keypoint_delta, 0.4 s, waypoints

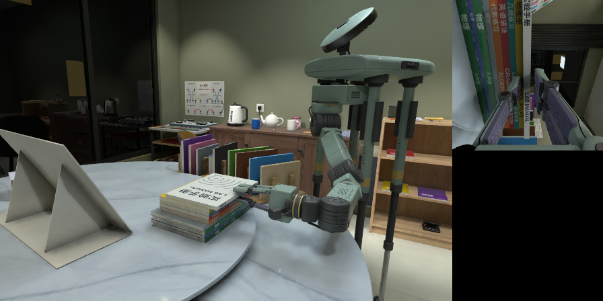R 48 286 761, -86 0 51, 0 -100 0, 21. Base. Camera 379, 0 21 98, 100 -1 0

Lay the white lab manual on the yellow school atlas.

R513478491504518498499518502 B500500500
